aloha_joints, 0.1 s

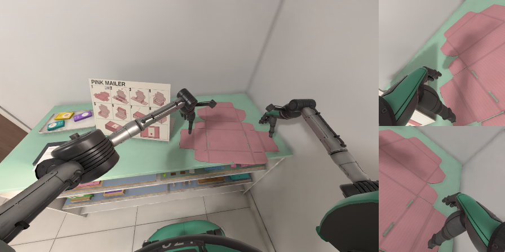R joints 23 48 -4 78 46 -69 4, 518 -494 66, -17 4 -99, 97 -17 -17, 96, tips 15 -12 123, 21 106 124, 4 106 125, -13 107 122, -28 104 102. L joints 68 -1 -72 58 38 -72 48, 577 -85 86, -18 4 -98, -97 15 18, 96, tips 15 12 123, 21 -106 124, 4 -106 125, -13 -107 122, -28 -104 102. Torso joints 278. Base. Head -8 42. Camera 121 -12 572, 67 -10 -73, -14 -99 1
[1.185, -0.010, -1.253, 1.015, 0.655, -1.253, 0.844, 1.00, 0.015, 0.012, 0.123, 0.021, -0.106, 0.124, 0.004, -0.106, 0.125, -0.013, -0.107, 0.122, -0.028, -0.104, 0.102, 0.394, 0.838, -0.062, 1.355, 0.796, -1.210, 0.064, 1.00, 0.015, -0.012, 0.123, 0.021, 0.106, 0.124, 0.004, 0.106, 0.125, -0.013, 0.107, 0.122, -0.028, 0.104, 0.102, 0.278, 0.000, 0.000, 0.000, -0.140, 0.732]

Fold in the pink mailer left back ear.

[1.202, -0.059, -1.312, 0.882, 0.706, -1.150, 0.820, 1.00, 0.015, 0.012, 0.123, 0.021, -0.106, 0.124, 0.004, -0.106, 0.125, -0.013, -0.107, 0.122, -0.028, -0.104, 0.102, 0.392, 0.838, -0.062, 1.358, 0.796, -1.211, 0.065, 1.00, 0.015, -0.012, 0.123, 0.021, 0.106, 0.124, 0.004, 0.106, 0.125, -0.013, 0.107, 0.122, -0.028, 0.104, 0.102, 0.279, 0.000, 0.000, 0.000, -0.140, 0.732]
